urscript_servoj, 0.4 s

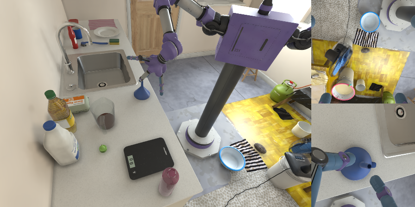R joints -16 120 121 111 -99 -96, 432 -573 1079, -3 -54 -84, -97 21 -9, 44, tips 0 -32 179, 145 0 158, 0 31 178, -145 0 158. L joints 24 137 128 -71 103 -97, 328 363 1302, 0 0 -100, 0 -100 0, 195, tips 0 110 179, 110 0 179, 0 -110 179, -110 0 179. Camera 1167 -320 1677, -67 -15 -73, -29 95 7
servoj([-0.2774, 2.0891, 2.1148, 1.9393, -1.7256, -1.6840]) # right
rq_move(198) # right
set_thumb([0.000, -0.032, 0.179]) # right
set_index([0.145, 0.000, 0.158]) # right
set_middle([0.000, 0.031, 0.178]) # right
set_ring([-0.145, 0.000, 0.158]) # right
servoj([0.4218, 2.3835, 2.2334, -1.2353, 1.7909, -1.6892]) # left
rq_move(0) # left
set_thumb([0.000, 0.110, 0.179]) # left
set_index([0.110, 0.000, 0.179]) # left
set_middle([0.000, -0.110, 0.179]) # left
set_ring([-0.110, 0.000, 0.179]) # left

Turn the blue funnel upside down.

servoj([-0.2867, 2.0938, 2.0935, 2.0366, -1.7789, -1.7101]) # right
set_index([0.147, 0.000, 0.157]) # right
set_middle([0.000, 0.032, 0.179]) # right
set_ring([-0.146, 0.000, 0.157]) # right
servoj([0.4210, 2.3869, 2.2337, -1.2337, 1.7895, -1.6901]) # left
